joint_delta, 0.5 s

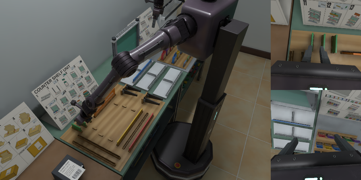R joints 114 43 -119 100 -69 9 119, 527 -210 357, 13 3 -99, 46 -89 4, 110. L joints 53 80 -116 67 1 8 105, 392 650 90, 48 11 -87, 21 -98 0, 22. Torso joints 888. Base. Camera -410 1045 1137, 49 -54 -69, -74 -67 0

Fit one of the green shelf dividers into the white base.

L463469500434536535529500 B500500500
